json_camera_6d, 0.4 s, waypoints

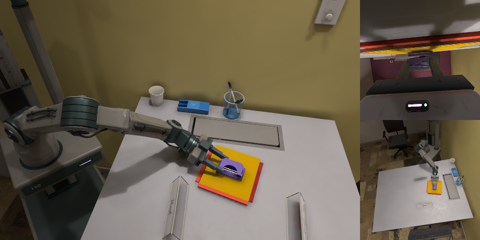R 156 161 1003, 84 54 -1, 41 -64 65, 48. Camera 861, 0 -71 -70
{"arm": {"position": [0.156, 0.161, 1.003], "rotation": [-0.342, 0.554, 0.759, 0.413, -0.637, 0.651], "gripper": 0.048}}

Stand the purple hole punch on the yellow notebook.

{"arm": {"position": [0.156, 0.162, 1.003], "rotation": [-0.342, 0.554, 0.759, 0.413, -0.637, 0.651], "gripper": 0.074}}
